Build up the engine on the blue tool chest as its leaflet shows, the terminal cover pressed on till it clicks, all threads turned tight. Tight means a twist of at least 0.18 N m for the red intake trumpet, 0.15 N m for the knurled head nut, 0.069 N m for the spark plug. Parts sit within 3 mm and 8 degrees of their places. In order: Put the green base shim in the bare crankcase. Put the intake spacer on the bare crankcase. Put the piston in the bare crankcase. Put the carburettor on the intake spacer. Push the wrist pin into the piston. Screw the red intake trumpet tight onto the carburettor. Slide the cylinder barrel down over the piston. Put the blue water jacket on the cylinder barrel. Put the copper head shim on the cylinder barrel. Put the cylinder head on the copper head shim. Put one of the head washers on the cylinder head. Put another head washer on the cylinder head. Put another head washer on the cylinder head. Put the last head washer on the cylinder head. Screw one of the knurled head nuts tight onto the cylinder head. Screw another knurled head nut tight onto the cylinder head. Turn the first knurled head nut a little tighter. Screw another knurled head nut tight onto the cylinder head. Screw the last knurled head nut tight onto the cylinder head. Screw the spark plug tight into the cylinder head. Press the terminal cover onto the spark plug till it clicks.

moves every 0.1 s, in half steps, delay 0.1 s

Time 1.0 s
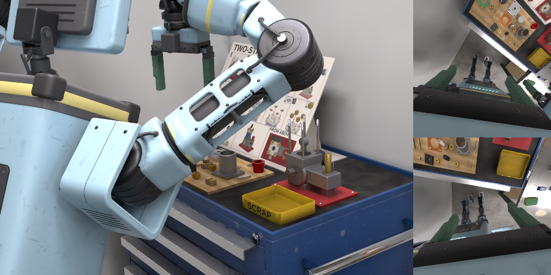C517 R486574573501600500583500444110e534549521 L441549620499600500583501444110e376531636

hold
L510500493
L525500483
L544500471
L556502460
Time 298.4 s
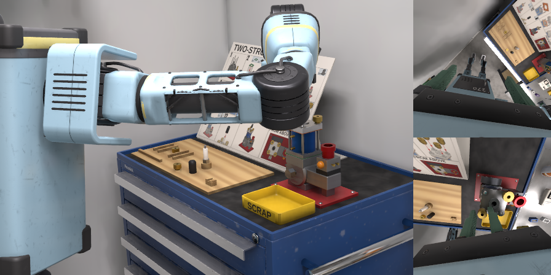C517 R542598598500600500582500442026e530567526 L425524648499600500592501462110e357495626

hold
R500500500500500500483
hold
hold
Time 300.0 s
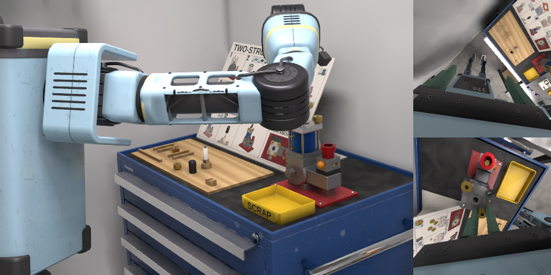C517 R542599597500600500450500414018e530567526 L425524647499600500592501462110e357495626

R501502502500604500500
R501502502500606500500
R501502502500606500500
R501502502500604500500
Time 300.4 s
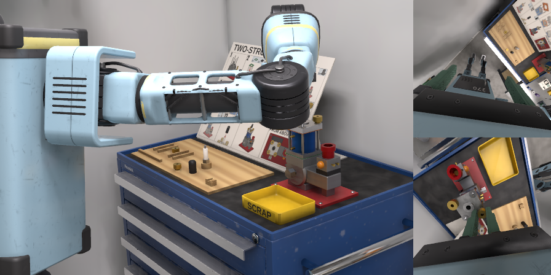C517 R542599597500600500403500475018e530567525 L425524647499600500592501462110e357495626

R502502504500604500500
R502502504500600500500
R502502504500582500500
R502502504499560498500
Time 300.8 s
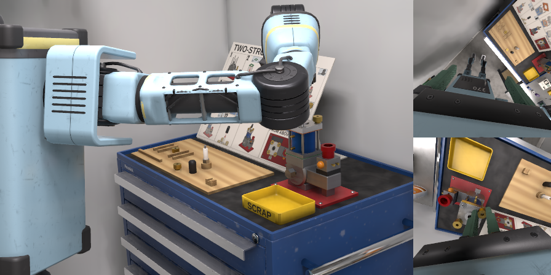C517 R542599597500600500413500550018e530567525 L425524647499600500592501462110e357495627

R502502504499552498500
R502502504500550500500
R502502504500548500500
R504502503500546500500
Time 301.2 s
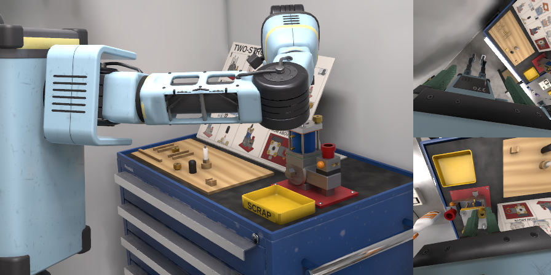C517 R542599597500600500441500581018e530567526 L425524647499600500592501462110e357495627

R504502503500530500500
hold
hold
R501500502500500500500
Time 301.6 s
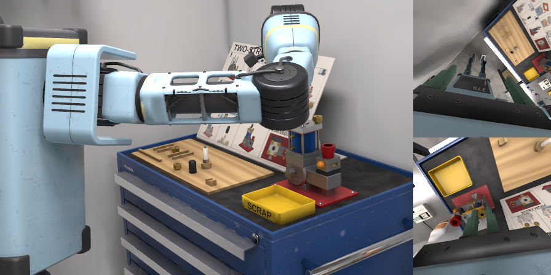C517 R542599597500600500459500591018e530567526 L425524647499600500592501462110e357495627

hold
hold
hold
R500500500
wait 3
R500500500500500500510
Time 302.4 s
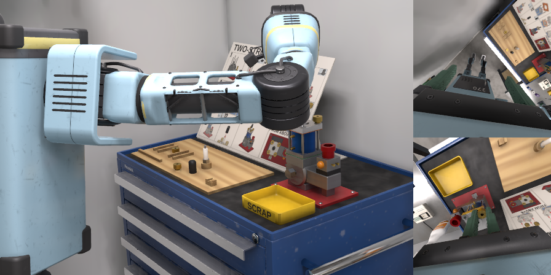C517 R542599597500600500460500591018e530567526 L425524648499600500592501462110e357495626

R500500500500500500509
hold
hold
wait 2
R503486501
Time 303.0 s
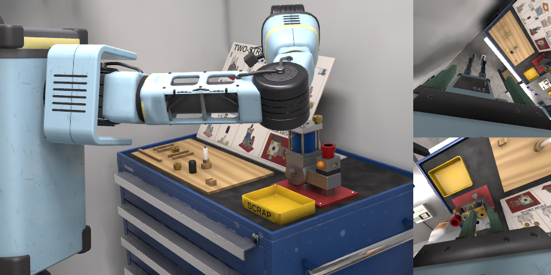C517 R542599597500600500460500591027e530567526 L425524648499600500592501462110e357495626

R507472501
R521478498500502500500
R538492492499506498500
R548500489499506498500
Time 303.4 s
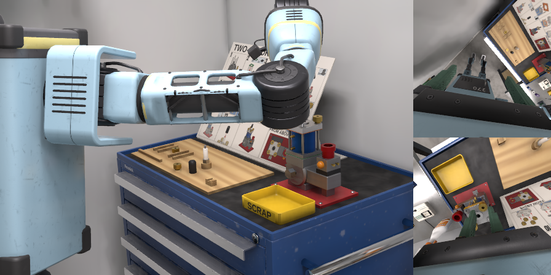C517 R545595597500600500461500592027e530567527 L425524648499600500592501462110e357495626

R552504487500506500500
R548508489
R538512492502504499500
R521520496
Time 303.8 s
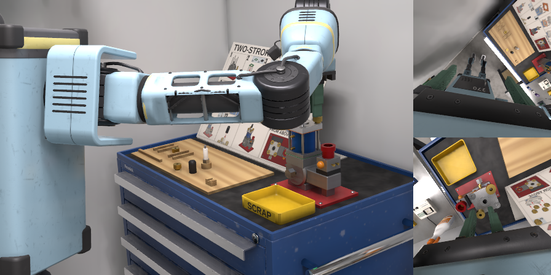C517 R556596595499600500464500593027e530567528 L426524648499600500592501462110e357495626

R508524498
R502518499
hold
hold
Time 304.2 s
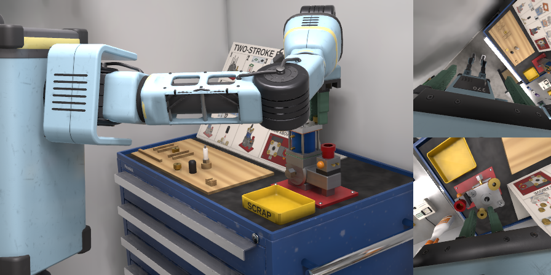C517 R558600594500600500465500594027e530568526 L425524648499600500592501462110e357495627

R498500501500500500482
hold
R500500500
hold
hold
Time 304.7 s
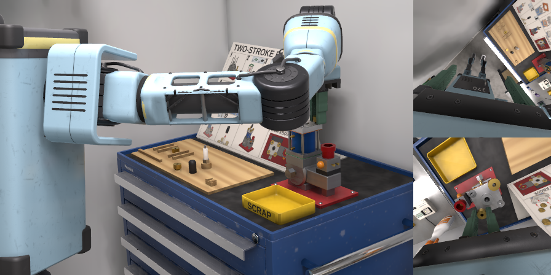C517 R558600594500600500465500594018e530568526 L425524648499600500592501462110e357495626

hold
R500500500500534500500
R500500500500566500500
R500500500500568500500
R500500500500558500500
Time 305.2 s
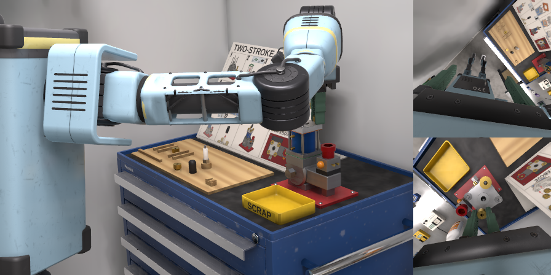C517 R558600594500600500495500600018e530568526 L426524648499600500592501462110e357495627

R500500500500554500500
R500500500500550500500
R500500500500532500500
hold
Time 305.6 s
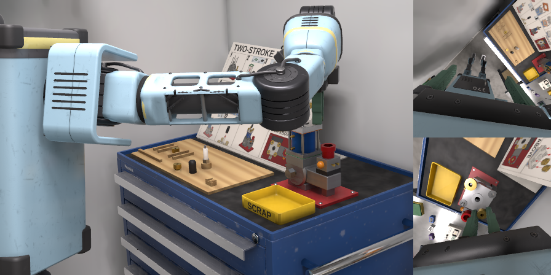C517 R558600594500600500531500595019e530568526 L425524648499600500592501462110e357495627

hold
R501500502500516500500
R501500502500528500500
R500500500500534500500
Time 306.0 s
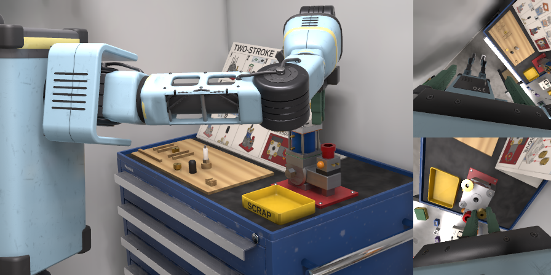C517 R558600594500600500540500592019e530568526 L425524647499600500592501462110e357495627

R498500501500532500500
R499500503500520500500
R501500502
hold
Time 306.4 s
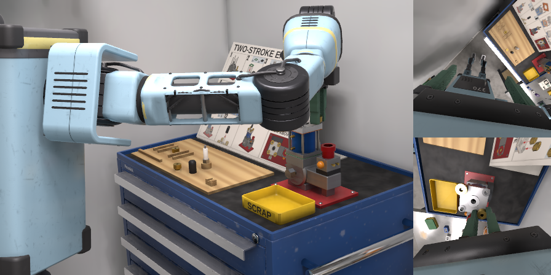C517 R558600594500600500556500583019e530568526 L425524647499600500592501462110e357495627

hold
R501500502500518500500
R501500502500538500500
R501500502500546500500
R501500502500546500500
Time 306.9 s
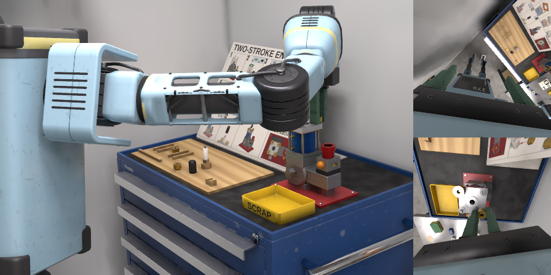C517 R558600594500600500567500574018e530568527 L425524647499600500592501462110e357495627

R501500502500548500500
R501500502500548500500
R501500502500548500500
R501500502500546500500
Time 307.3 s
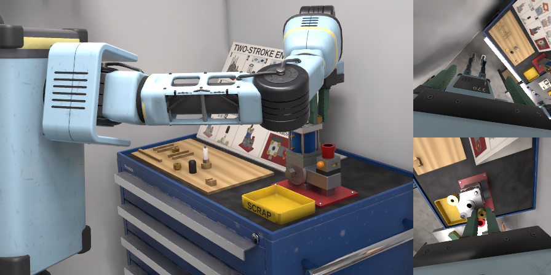C517 R557600594500600500588500548018e530568527 L425524647499600500592501462110e357495626

R501500502502530499500
R500500504502512499500
hold
hold
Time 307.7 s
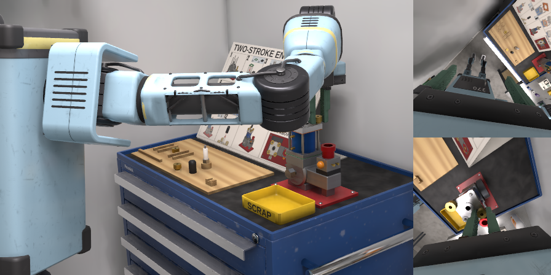C517 R558600594500600499596500528019e530568526 L425524647499600500592501462110e357495627

R501500502500500500500
hold
hold
hold
R500500500
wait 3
R500500500500500500510
R500500500500500500508
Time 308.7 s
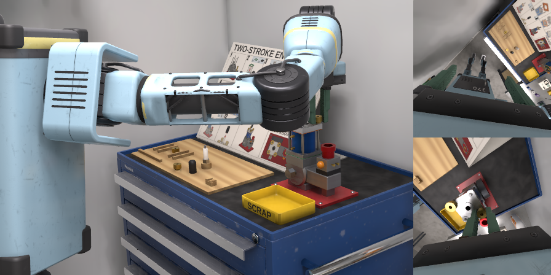C517 R558600594500600499596500528019e530568526 L425524648499600500592501462110e357495627

hold
R494500501
hold
hold
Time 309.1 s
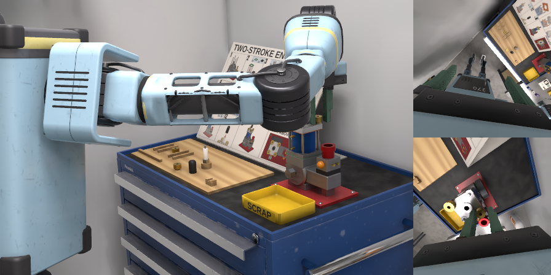C517 R558600594501600499596499528025e530568526 L426524648499600500592501462110e357495627

R496496500
R495480503501500502500
R494460505
R485452510501490502500
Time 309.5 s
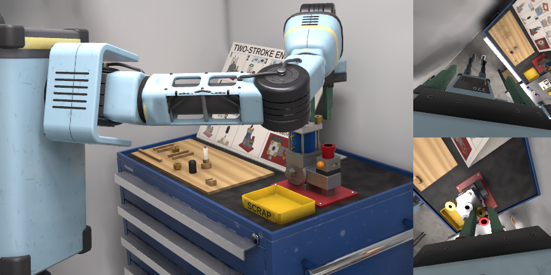C517 R558597594501600500596500528027e530568527 L426524647499600500592501462110e357495627

R474462515500476500500
R455484525500454500500
R436502533500436500500
R424510536498426501500
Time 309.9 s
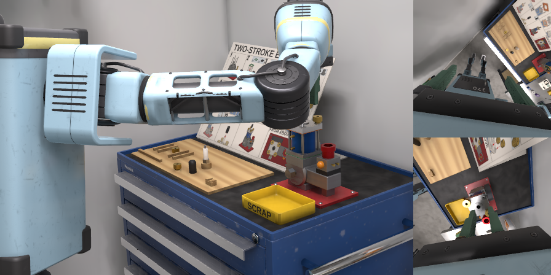C517 R550591598501600500586500551027e531568531 L426524648499600500592501462110e357495627

R423512539500424500500
R423516539501424502500
R425518538501424502500
R427522537500424500500
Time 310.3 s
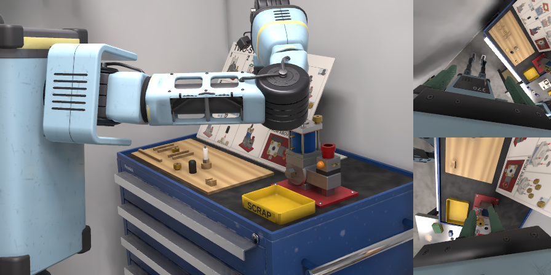C517 R533594606501600500544500590027e532570536 L425524648499600500592501462110e357495627

R427528537500424500500
R427532537498424501500e501508538
R429532536498424501500e500500536
R429532536501424502500e498506541
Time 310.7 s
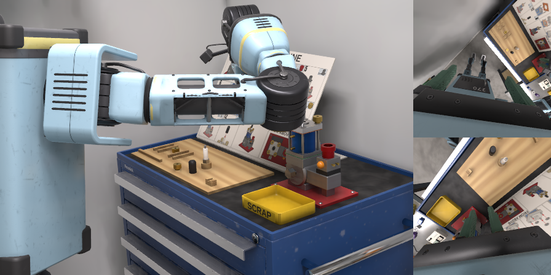C517 R518600615501600499488501599027e532573544 L425524648499600500592501462110e357495627

R429534536501424502500e496512545
R428536534500424500500e496508549
R429530536502424499500e492506551
R429534536500424500500e489516557
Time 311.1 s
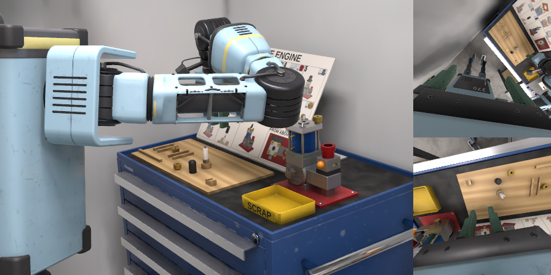C517 R502607622501600500435501576027e531574553 L426524648499600500592501462110e357495626

R427532537501426502500e486518561
R428536534500426500500
R432534534500428500500
R443530529501438502500
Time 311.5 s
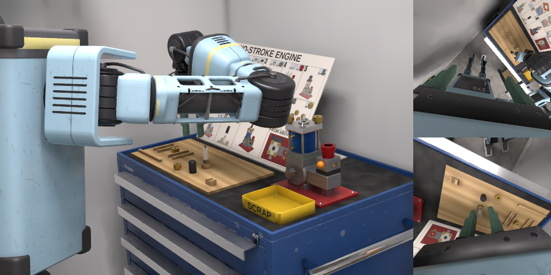C517 R486615630502600500404501529027e528578567 L426524648499600500592501462110e357495627

R455532521501452502500
R470540515500468500500
R480546510500480500500
R491546505
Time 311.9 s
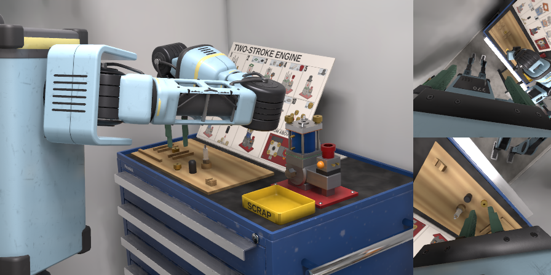C517 R477623635501600500400501497027e524583575 L425524647499600500592501462110e357495627

R498536501
R502520499
R502506499
hold
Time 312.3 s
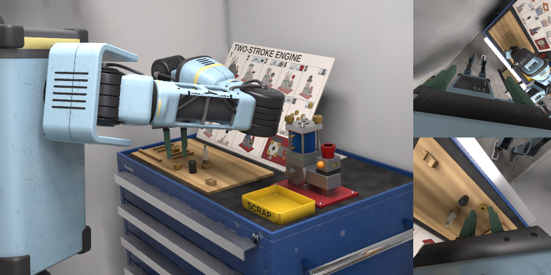C517 R477629635501600500400501495027e523586575 L426524647499600500592501462110e357495627

hold
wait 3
R497512499500498500500
R497524499
R499528498
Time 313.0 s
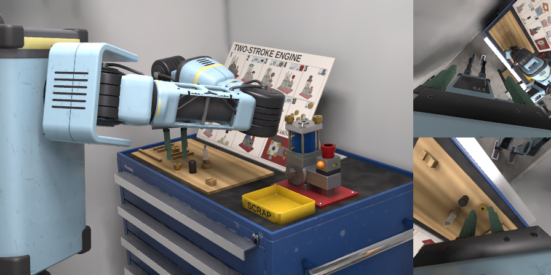C517 R477630635501600500400501494027e523587575 L425524648499600500592501462110e357495627

R501522502502500499500
R500516500
R500512500
hold
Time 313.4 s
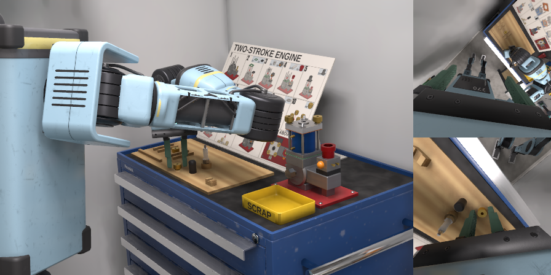C517 R476635635501600501400501494027e523589574 L426524648499600500592501462110e357495627

R500502500
R500500500500500500482
hold
hold
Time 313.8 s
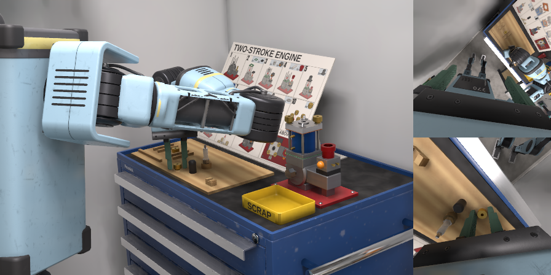C517 R477636635501600501400501494019e523589574 L425524648499600500592501462110e357495627

hold
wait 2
R500480500
R500458500
R504436498500496500500
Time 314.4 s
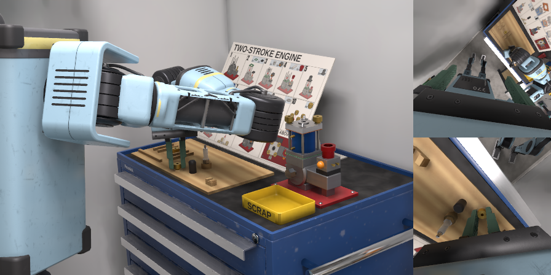C517 R477634635501600501400501494018e523589574 L426524648499600500592501462110e357495627

R512426492500488500500
R527436482500474500500
R544454471498458501500
R561460462498442501500
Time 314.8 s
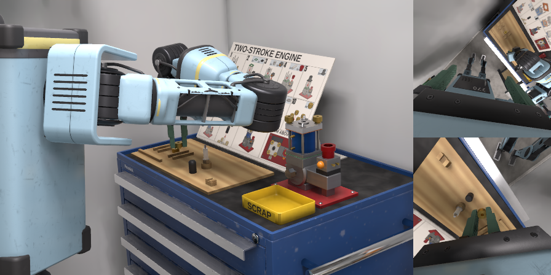C517 R479620633501600502401502484018e525582573 L425524648499600500592501462110e357495627

R573460454500432500500
R576460450500428500500
R576458450499424498500
R576458450499424498500
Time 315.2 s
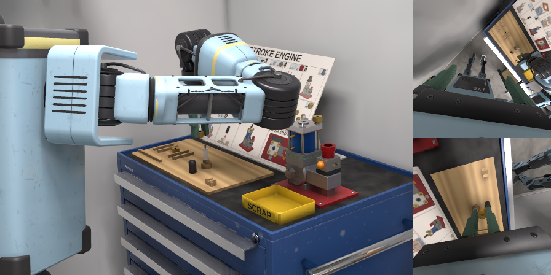C517 R494612623500600501420501440018e530577558 L426524648499600500592501462110e357495627

R578460449500426500500
R576460450500426500500
R577460452499426498500
R578460451499424498500
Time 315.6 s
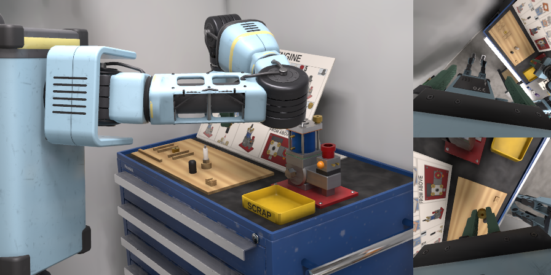C517 R511603612500600502464501407018e532571541 L425524648499600500592501462110e357495627

R578460449499424498500
R578464449499426498500
R579470449499426498500
R579476449499426498500
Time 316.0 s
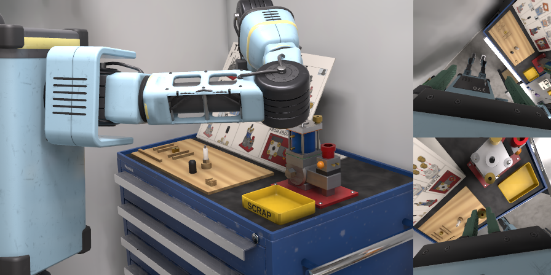C517 R528594601500600501520501402018e531568529 L425524648499600500592501462110e357495627

R577482452499430498500
R562488459499442498500
R545494470499458498500
R529506481499472498500
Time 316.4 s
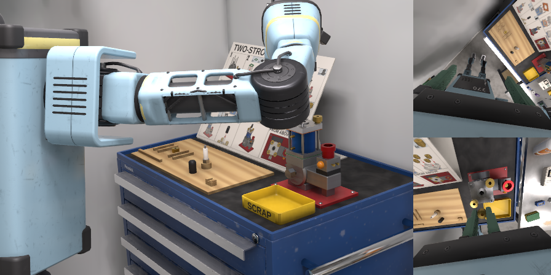C517 R544590591500600501565501424018e529565522 L426524647499600500592501462110e357495627

R517516489500484500500
R509522495500492500500
R504522498
R500514500
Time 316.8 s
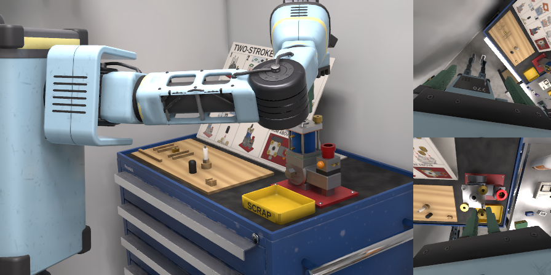C517 R548593588500600501575500434018e528565519 L425524648499600500592501462110e357495627

hold
R498500501
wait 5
R500502500
R500506500
